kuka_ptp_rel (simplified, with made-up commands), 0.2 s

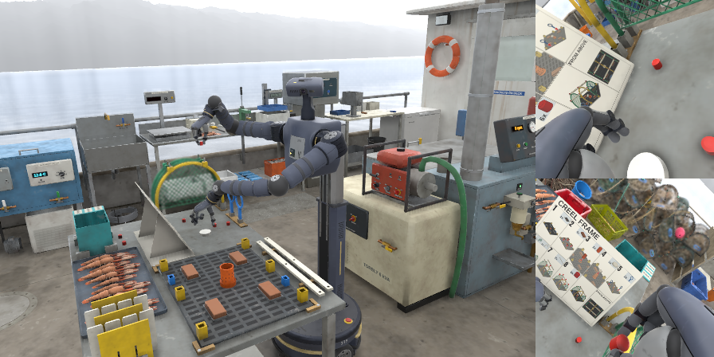R joints 87 67 -51 112 79 -94 35, 501 -319 426, 0 0 -100, 100 9 0, 5, tips 15 33 124, 15 61 125, 7 45 64, -10 41 58, -22 41 52. L joints 65 1 -84 63 53 -48 21, 590 -136 61, -1 0 -100, -69 72 0, 78, tips 15 0 125, 24 -93 125, 7 -93 126, -10 -40 66, -21 -39 60. Torso joints 792. Base. Camera 1231 1576 829, -49 -82 -29, -85 52 -3

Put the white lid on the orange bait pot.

R: PTP_REL {A1 0.03, A2 -0.07, A3 -0.02, A4 -0.02, A5 -0.03, A6 -0.04, A7 0.03}
R: GRIP(0.0)
L: PTP_REL {A1 -0.99, A2 -0.25, A3 -0.19, A4 -1.30, A5 -0.30, A6 1.23, A7 -0.71}
L: GRIP(72.9)
L: SET_thumb({thumb_x -0.2, thumb_y -5.4, thumb_z 0.1})
L: SET_index({index_x 0.0, index_y 2.6, index_z 0.1})
L: SET_middle({middle_x 0.0, middle_y 1.7, middle_z -1.0})
